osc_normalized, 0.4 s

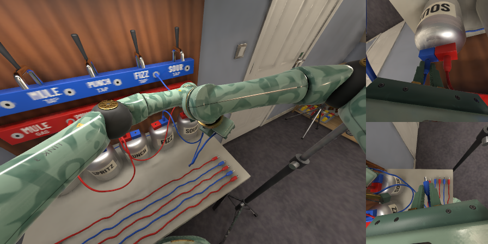R 432 -138 284, 36 -43 -83, -75 -66 1, 14. L 681 -59 196, 61 -12 -78, 19 98 -1, 14. Base. Camera 134 -1 615, 72 -1 -69, -2 -100 0

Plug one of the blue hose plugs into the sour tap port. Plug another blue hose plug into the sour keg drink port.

[-0.002, 0.000, 0.001, 0.000, 0.000, 0.000, 1.00, -0.004, 0.001, -0.058, 0.000, 0.000, 0.000, 1.00, 0.000, 0.000, 0.000]
